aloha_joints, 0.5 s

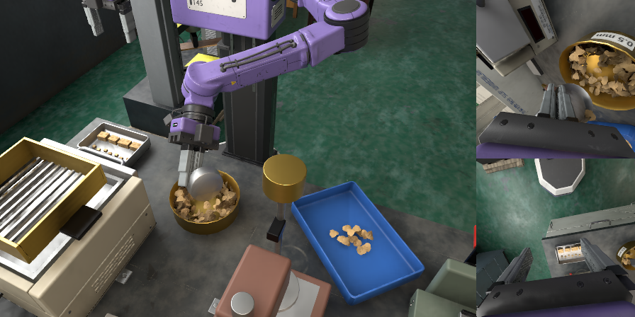R joints 141 39 59 111 97 99 -151, 429 -133 246, 0 0 -100, 0 100 0, 94. L joints 92 42 77 94 16 75 -70, 691 219 108, 76 20 -61, -60 56 -57, 8. Torso joints 738. Camera 1101 538 668, -64 -32 -70, -42 91 -3
[1.608, 0.725, 1.337, 1.633, 0.284, 1.314, -1.221, 0.09, 2.455, 0.673, 1.031, 1.933, 1.687, 1.726, -2.643, 1.00, 0.738]

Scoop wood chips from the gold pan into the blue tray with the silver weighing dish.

[1.521, 0.715, 1.325, 1.630, 0.194, 1.272, -1.044, 0.06, 2.455, 0.673, 1.031, 1.933, 1.687, 1.726, -2.643, 1.00, 0.738]
